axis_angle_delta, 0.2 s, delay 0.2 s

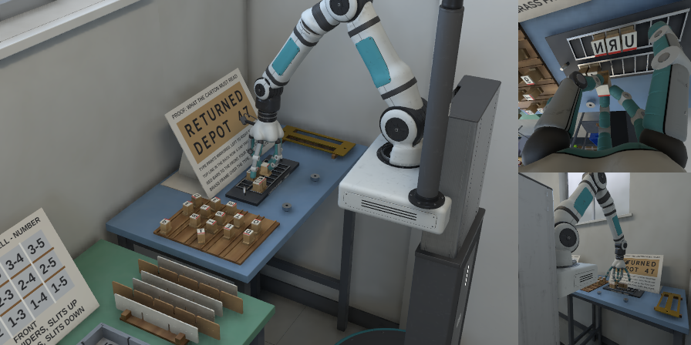R 508 -36 93, 0 10 -99, -93 -38 -3, 19, tips 0 -16 147, 89 -29 145, 9 13 146, -12 17 148, -90 -29 145. Base. Camera -392 1678 1220, 41 -76 -51, -88 -47 -1

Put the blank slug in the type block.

position: 0.3 0.0 -1.6; rotation: 0.55 0.61 0.58 0.9; gripper: 0.4; thumb: -0.1 0.8 -0.4; index: 0.1 0.0 0.0; middle: -0.3 0.0 -0.1; ring: 0.7 -1.0 -0.6; little: 0.0 0.0 -0.1
base: 0.0 0.0 0.0
